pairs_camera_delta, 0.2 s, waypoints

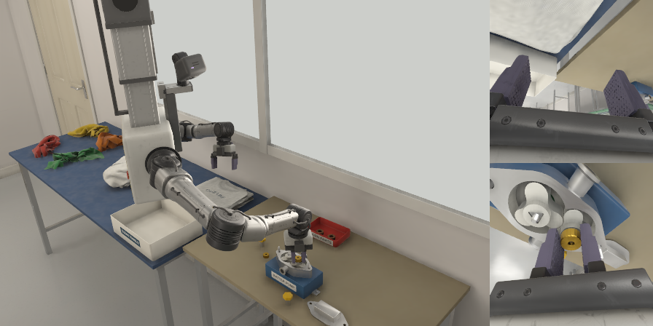R 191 337 1664, 6 89 45, 100 -5 -2, 24. L -96 16 2185, 0 99 12, 91 5 -42, 94. Base. Camera 1173, -6 -89 -45

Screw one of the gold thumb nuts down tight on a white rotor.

R: rotation rx=+1.6 ry=+24.6 rz=+12.3 grip=-11 | L: position x=+0 y=+0 z=+0 | base forward=+0 left=+0 turn_left=+0.0
